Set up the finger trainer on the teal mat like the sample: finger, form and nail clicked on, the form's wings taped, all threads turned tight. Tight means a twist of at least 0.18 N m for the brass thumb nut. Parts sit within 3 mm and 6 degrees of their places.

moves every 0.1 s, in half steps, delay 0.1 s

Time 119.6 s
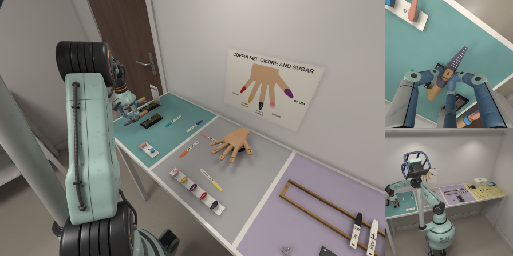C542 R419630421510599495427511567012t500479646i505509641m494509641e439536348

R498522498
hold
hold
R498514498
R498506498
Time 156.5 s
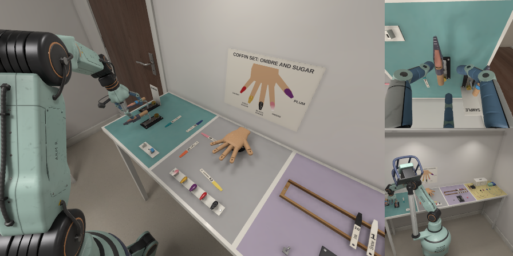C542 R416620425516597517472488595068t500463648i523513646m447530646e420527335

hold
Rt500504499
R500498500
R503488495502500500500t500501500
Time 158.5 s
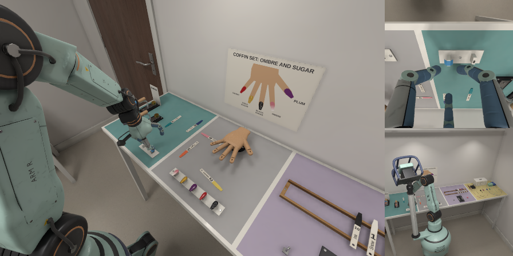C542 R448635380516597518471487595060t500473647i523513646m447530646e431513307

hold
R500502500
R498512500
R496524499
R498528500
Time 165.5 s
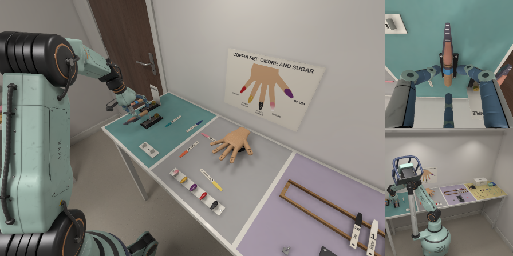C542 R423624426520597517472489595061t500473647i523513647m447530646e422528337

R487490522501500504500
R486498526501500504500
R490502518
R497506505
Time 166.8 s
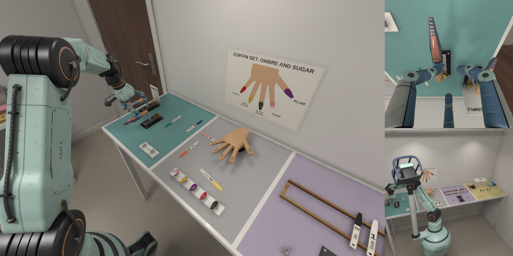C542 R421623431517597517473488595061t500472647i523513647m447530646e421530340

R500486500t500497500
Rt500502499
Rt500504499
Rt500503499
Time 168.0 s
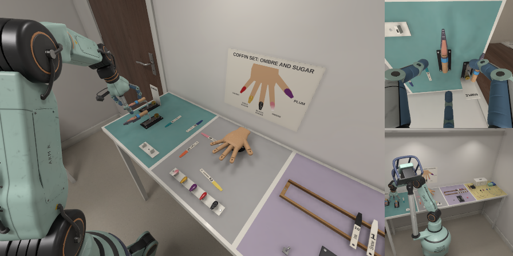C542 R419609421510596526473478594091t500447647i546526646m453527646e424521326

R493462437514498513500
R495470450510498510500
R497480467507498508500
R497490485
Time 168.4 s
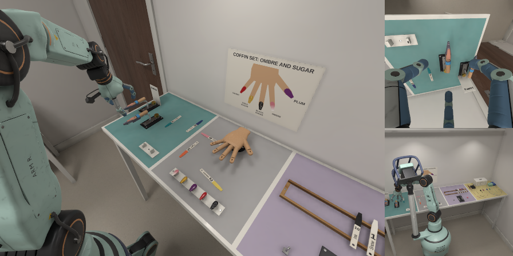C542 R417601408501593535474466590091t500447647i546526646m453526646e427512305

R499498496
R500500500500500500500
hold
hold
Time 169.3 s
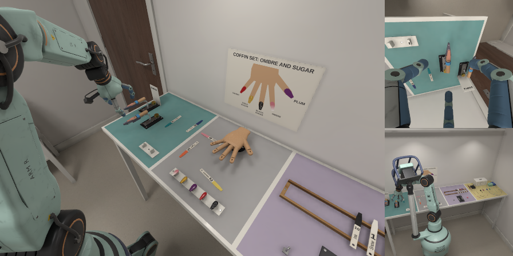C542 R417600408500593536474466590091t500447647i546526646m453526646e427512304

done
